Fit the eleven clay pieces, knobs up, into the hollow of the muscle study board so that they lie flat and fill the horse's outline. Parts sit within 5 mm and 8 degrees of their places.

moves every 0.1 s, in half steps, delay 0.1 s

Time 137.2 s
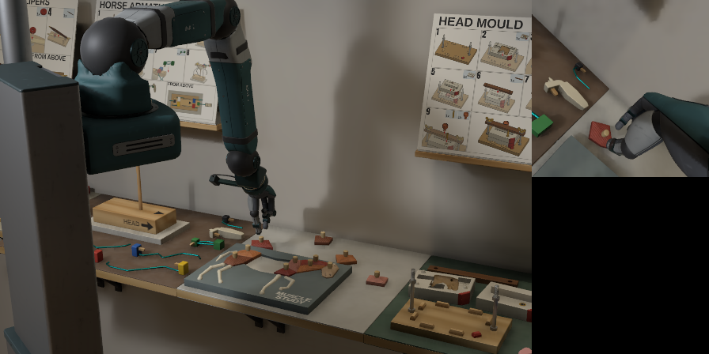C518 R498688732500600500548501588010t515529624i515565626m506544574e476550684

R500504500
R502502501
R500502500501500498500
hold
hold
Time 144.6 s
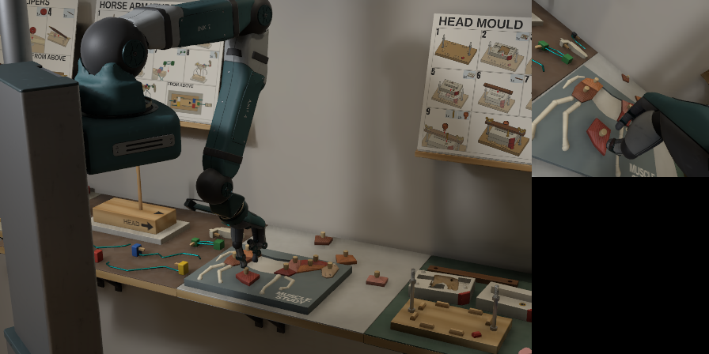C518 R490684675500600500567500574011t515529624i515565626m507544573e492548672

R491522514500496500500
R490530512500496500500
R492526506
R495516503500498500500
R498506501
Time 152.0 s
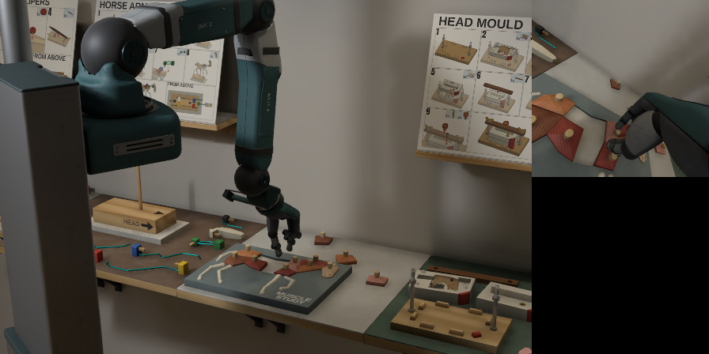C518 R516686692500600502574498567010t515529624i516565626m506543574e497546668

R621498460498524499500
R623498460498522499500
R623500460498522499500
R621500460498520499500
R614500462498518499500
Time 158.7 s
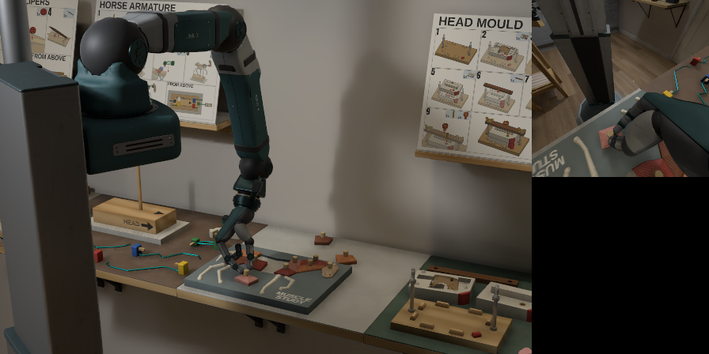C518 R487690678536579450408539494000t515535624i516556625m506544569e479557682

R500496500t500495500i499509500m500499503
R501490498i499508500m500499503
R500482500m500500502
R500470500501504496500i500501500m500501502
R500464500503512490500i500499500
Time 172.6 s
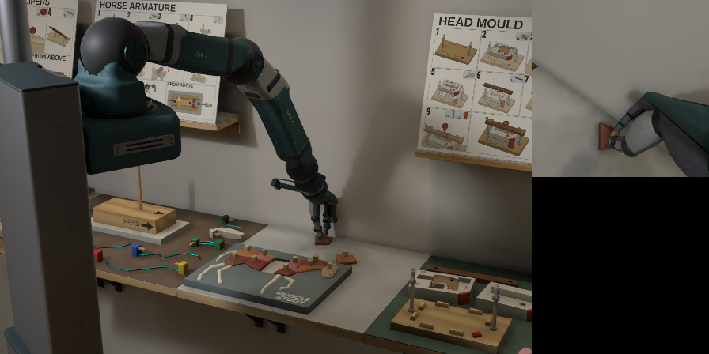C518 R537695740500600500563500577002t515534624i516558625m506544569e488572674

R497464497496496499500
R490448491490488497500
R477444478478472495500
R462454465464456495500
R451472454454438494500
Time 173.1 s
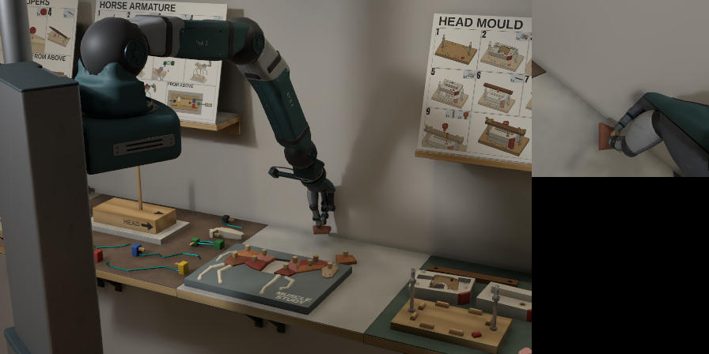C518 R534685737503599490553507585002t515534624i516558625m506544569e488556676

R444488445447424496500
R439500439446418500500
R438502437451414504500
R436504435454412507500
R437504433457412512500
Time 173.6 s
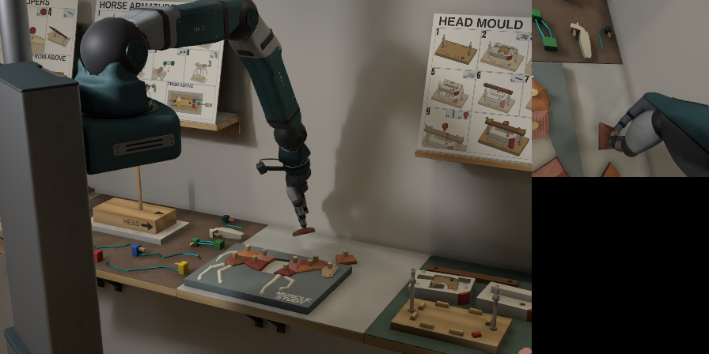C518 R520682721526587458490545588002t515534624i516558625m506544569e484548679

R438502431459412517500
R438502431462410522500
R441502427465410527500
R441500426470412530500
R443498426472414535500
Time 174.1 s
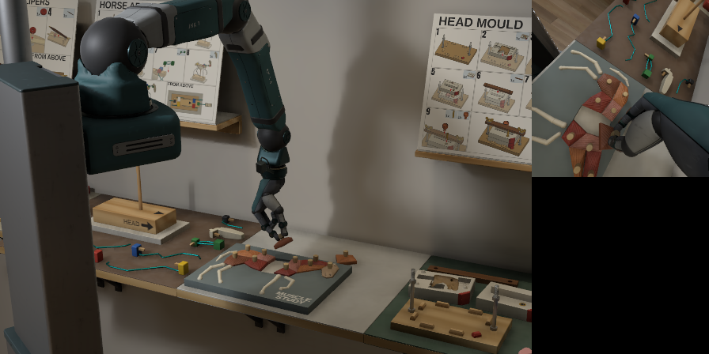C518 R507682705545579459432560542002t515534624i516558625m506544569e481547681

R443498426475416540500
R445498427478418545500
R446500429481422549500
R453506435485432548500
R462516447489446543500
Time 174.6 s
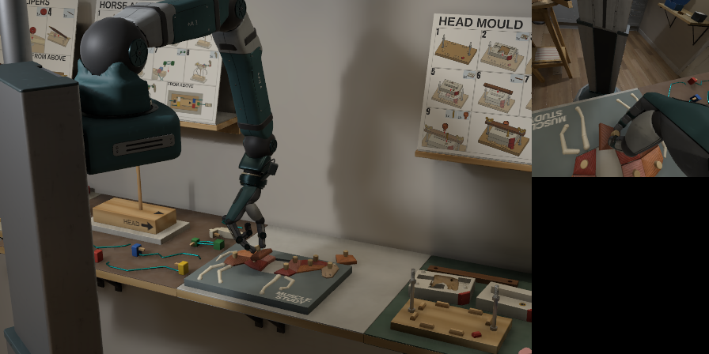C518 R491682685537590477411528465002t515534624i516558625m506544569e479547682

R474528463493466529500
R485534481495482517500
R494528494
R499516498499498502500
R502508499
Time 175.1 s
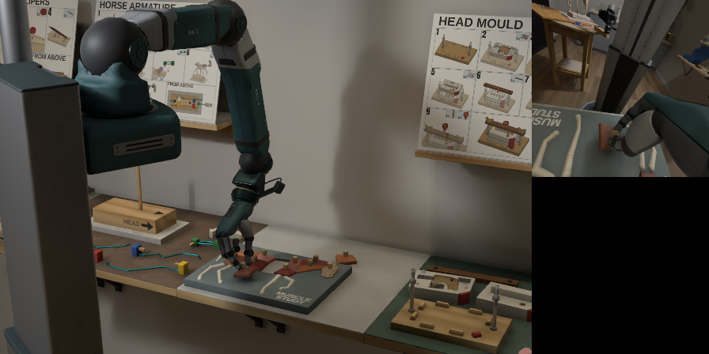C518 R486689679524595480417509444002t515534624i516558625m506544569e479555682

R503504497500502500500
R506504495
R506504495500502500500
R506504495
R505502497501502498500
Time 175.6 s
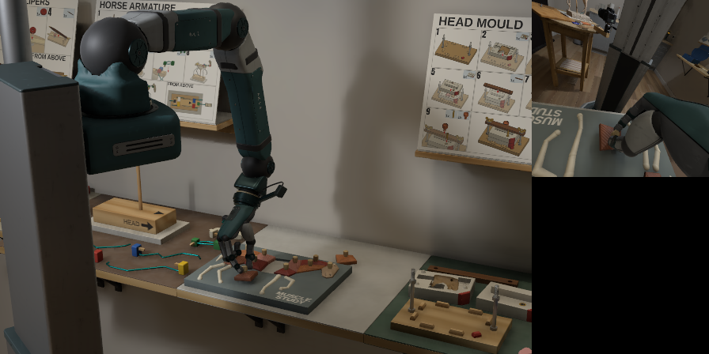C518 R487690678524595480417509445002t515534624i516558625m506544569e480556682

hold
hold
R501500498500500500500
Rt501503499m500500499
Ri500498500
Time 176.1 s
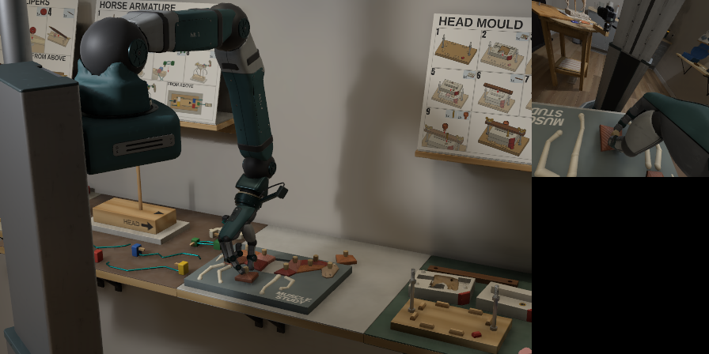C518 R487690678524595480416510446002t515534624i516558625m506544569e481556681

Rt500501500i500499500
Rt500499500i500501500m500500501
R500498500t500497500i500503499m500500501
R500496500t500496500i500504500
R500490500
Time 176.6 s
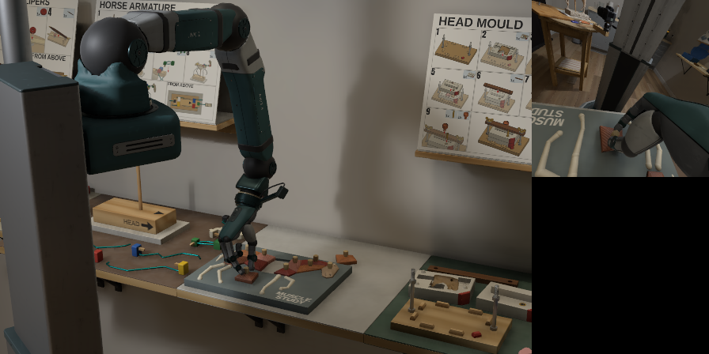C518 R487690678524595480416510446004t515533624i516559625m506544569e481556681

R500482500i499504500m500500501
R501470498501502498500i499503500m500500502
R500462500500508492500m500500502
R499472498502524480500m500500502
R498488499507542464500t500499500m500500502
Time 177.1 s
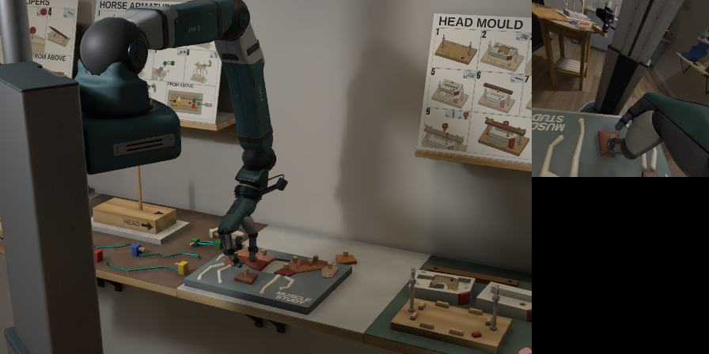C518 R488684678527594479415514450010t515530624i515564625m506544572e480547681

R498500499510562453500
R498502501516576448500
R500502500520586450500m500499501
R504502499524592455500
R507502498529598461500
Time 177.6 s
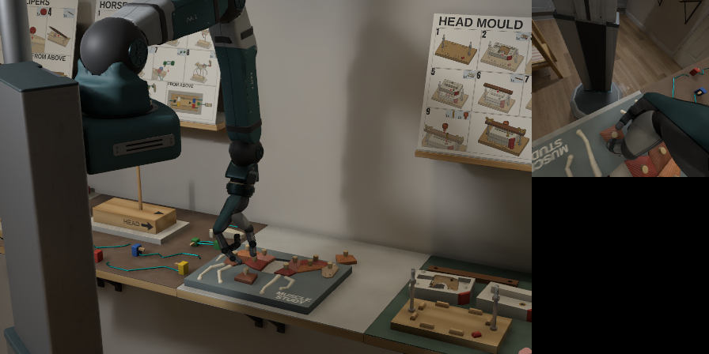C518 R488683678547581465416553511010t515529624i515564625m506544574e479539681

R507500498533600466500
R509498497538602472500
R509496497542602477500
R510496495545604484500
R508496494549604490500
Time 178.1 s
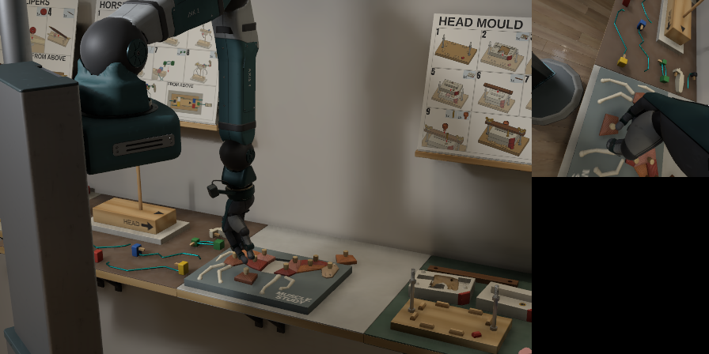C518 R489683677530584455477552582010t515529624i515564625m506543574e484535676

R507498492554602494500
R508498488557598499500
R507498485556588502500
R507500485551572503500
R504502489537548503500
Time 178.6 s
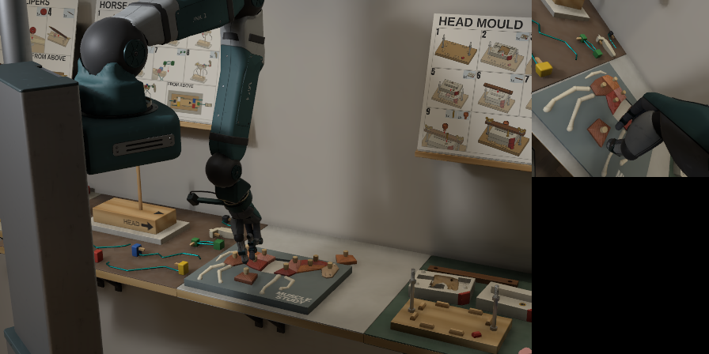C518 R490682675502599487554510583010t515529624i515564625m506543574e491543673

R502504494520526502500
R499508498508510500500
R501508498
R501506498
R501504498
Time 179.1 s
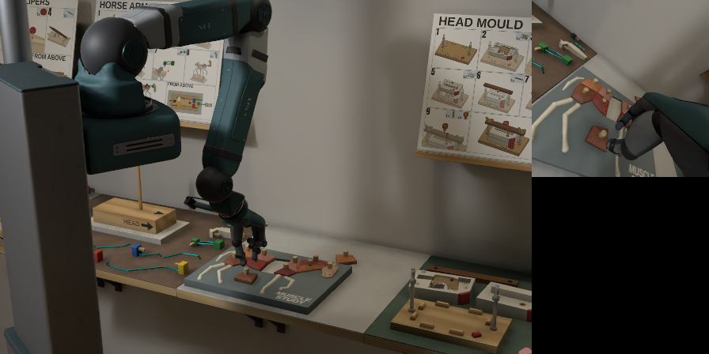C518 R490683675500600500568500573010t515529624i515564625m506543574e492547672

R500504500
hold
R500500500
hold
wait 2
R498506506500498500500
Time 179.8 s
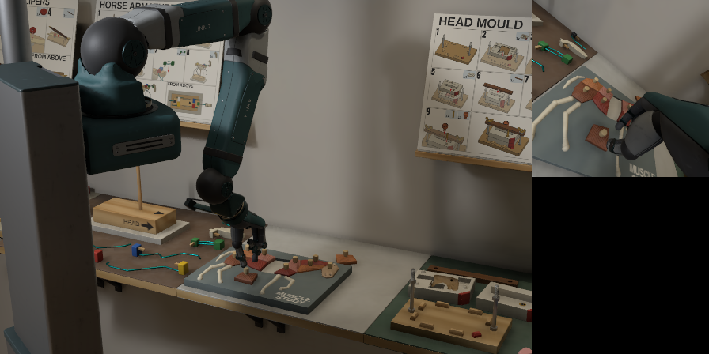C518 R490684675500600500568500573010t515529624i515564625m506543574e492548672

R496512513500496500500
R493522515500496500500
R493530510500496500500
R494526506
R495516503
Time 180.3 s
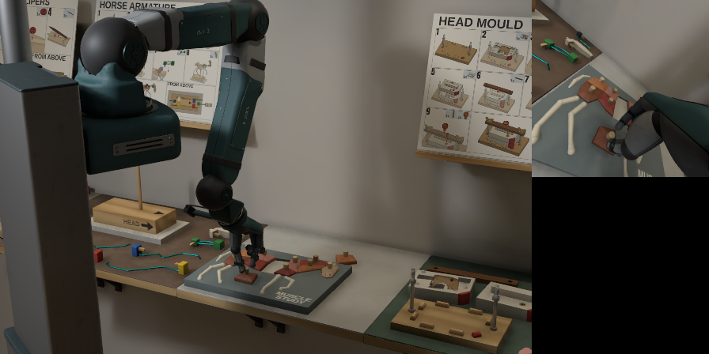C518 R489690678500600500565500576010t515529624i515564625m506543574e491553674

hold
hold
hold
R500500500t500504500i500496500
hold
R500502500i500495500
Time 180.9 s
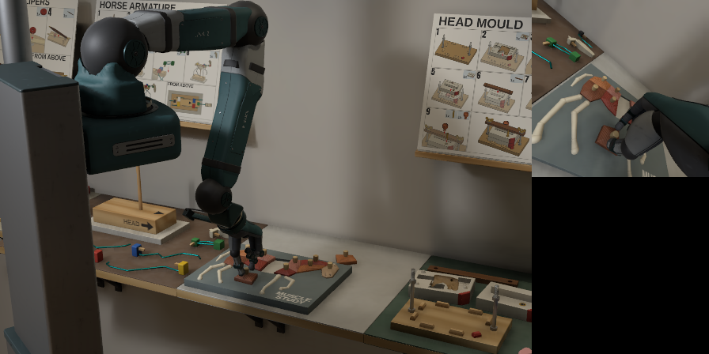C518 R488690678500600500565500576006t515531624i515562625m506543574e490554674

Rt500503500i500496500
R500500500t500503500
Rt501500500
Rt501502499i501496498m500500498
Rm500500497
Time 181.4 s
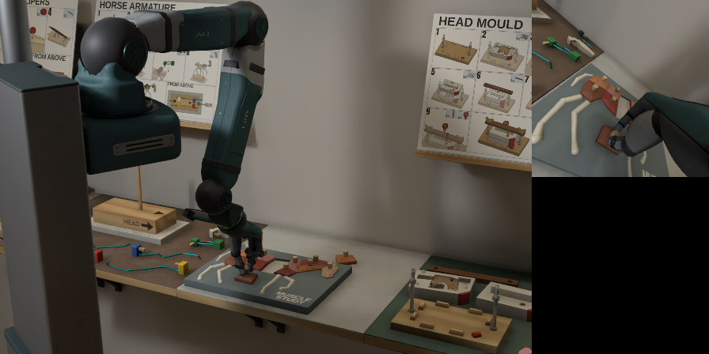C518 R488691678500600500565500576003t515533624i516559626m506543574e490554674

R500496500t500504499i501496499m500500497
R500488500m500500497
R501480502i500497500m500500497
R503478503
R512482514
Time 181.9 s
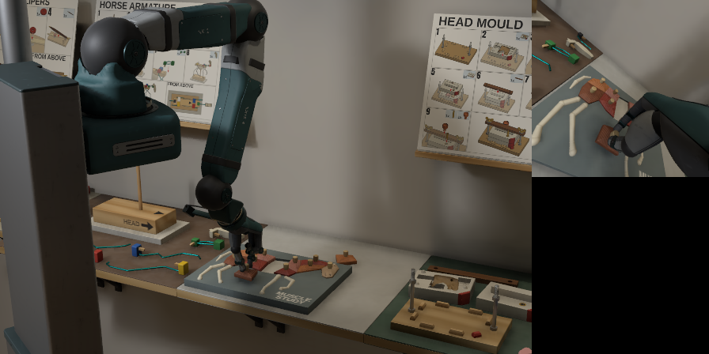C518 R489687678500600500565500576002t515534624i516558626m506544569e490551674

R528490532502502501500
R546498554501504502500
R564500572501506502500
R568498577503506503500
R564498572503506503500
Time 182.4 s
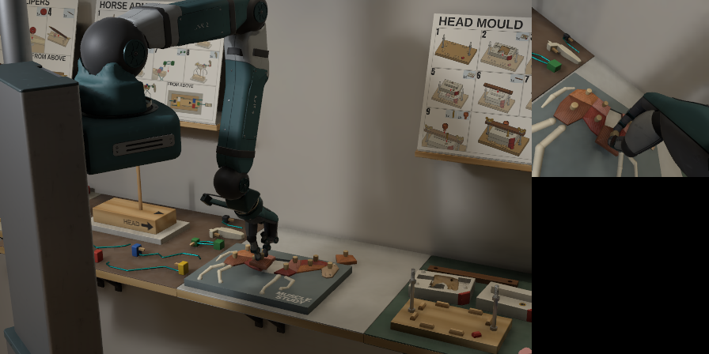C518 R501686692498600502568500573002t515534624i516557626m506544569e490546674

R548498554
R530500532
R515502513
R505506504
R500506500
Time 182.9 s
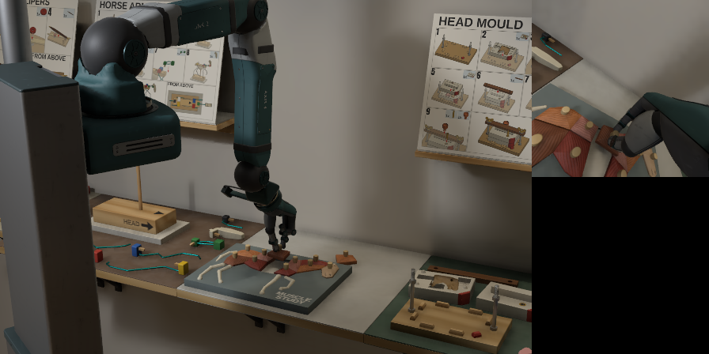C518 R508687700497600502569500572002t515534624i516557626m506544569e490546674

R500506500
hold
hold
hold
R500504500501498498500
R499508502499496496500
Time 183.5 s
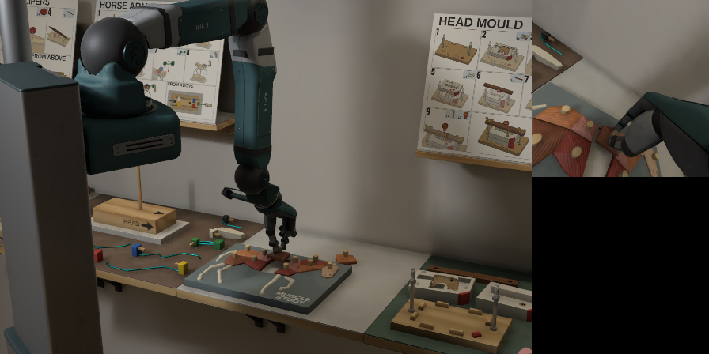C518 R508688700498600503569500573002t515534624i516557626m506544569e491547674

R499512502499496498500
R500512500
R500512500
R500510500
R500508500
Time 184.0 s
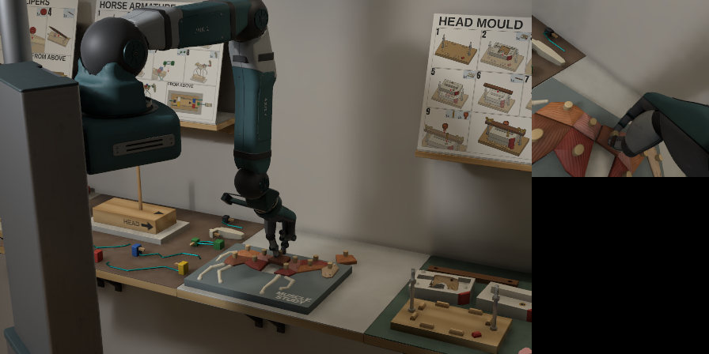C518 R508691701499600502567499574002t515534624i516557626m506544569e491550674

R500506500
hold
R501500502
hold
R501500502
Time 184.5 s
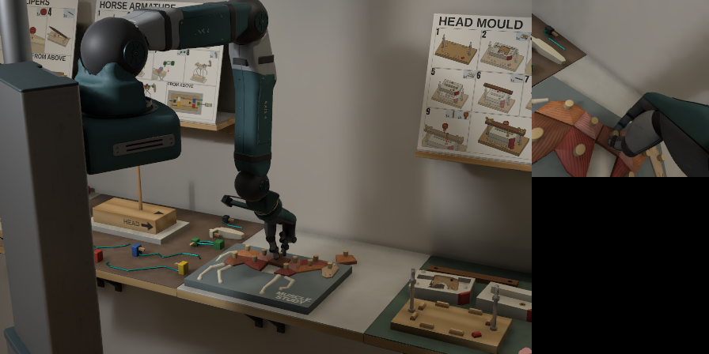C518 R508692701499600502567499574002t515534624i516557626m506544569e491551674

R500502500
R500504500
hold
hold
hold
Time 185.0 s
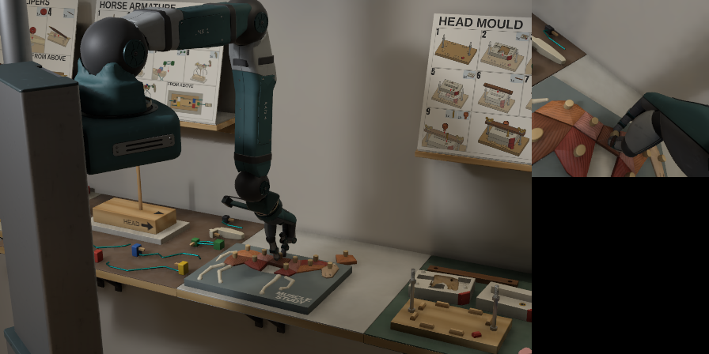C518 R508692701499600502567499574002t515534624i516557625m506544568e490552674

Rt500501500i500498500
Rt500501500i500501500
R500500500t500498500i500502500
Rt500496500i499504500
Rt500496500i499505500
Ri499506500m500500501
